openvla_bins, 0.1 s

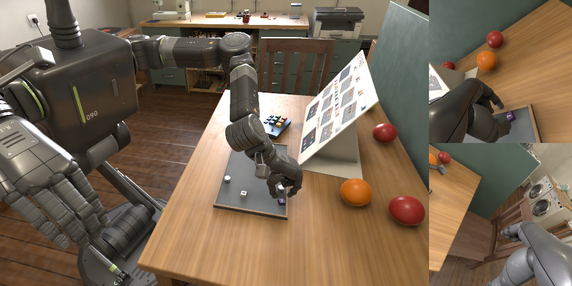R -198 88 348, 4 80 60, 87 27 -42, 96, tips 15 -12 123, 21 106 124, 4 106 125, -13 107 122, -28 104 102. L 183 136 671, 4 80 60, -100 7 -2, 13, tips 15 -27 124, 15 -66 126, 7 -43 75, -10 -41 66, -21 -39 60. Camera 560, -4 -80 -60

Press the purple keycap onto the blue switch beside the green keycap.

128 128 128 128 128 128 255 128 128 128 128 128 128 128 128 128 128 128 128 128 128 128 128 131 130 128 128 128 33 128 128 128 128 128 128 128 128 128 128 128 128 128 128 128
